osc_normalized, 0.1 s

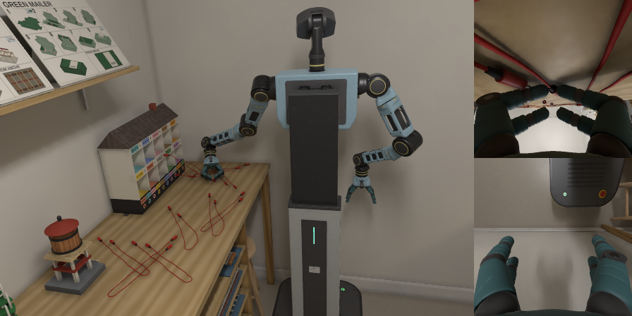R 265 -200 727, 0 0 -100, 0 100 0, 112, tips 19 -66 131, 19 66 131, -19 66 131, -19 -66 131. L 157 549 851, -67 -26 -70, 36 -93 0, 9, tips 19 12 109, 19 -13 109, -19 -13 109, -19 13 109. Base. Camera -1554 -120 1681, 89 27 -36, 26 -96 -8

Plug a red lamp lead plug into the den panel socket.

[0.000, 0.000, 0.000, 0.000, 0.000, 0.000, -1.00, 0.000, 0.000, 0.000, 0.000, 0.000, 0.000, 0.000, 0.000, 0.000, 0.000, 0.000, 0.000, -0.001, 0.002, 0.002, 0.000, 0.000, 0.000, 0.98, 0.000, 0.000, 0.000, 0.000, 0.000, 0.000, 0.000, 0.008, 0.000, 0.000, -0.008, 0.000, 0.000, 0.000, 0.000]
